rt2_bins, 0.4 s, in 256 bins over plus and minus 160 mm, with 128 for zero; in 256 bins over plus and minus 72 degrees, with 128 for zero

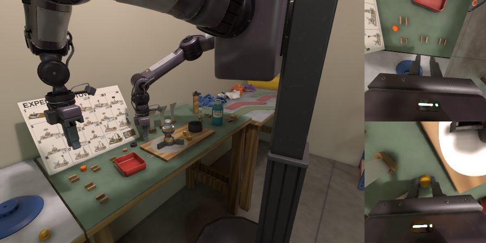R 528 50 14, 0 0 -100, -78 62 0, 27. L 437 434 181, 0 0 -100, -99 12 0, 22. Base. Camera -113 674 434, 51 -78 -36, -84 -54 -4

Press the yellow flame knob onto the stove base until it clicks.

0 120 119 162 128 128 132 255 128 128 128 128 128 128 203 128 128 128
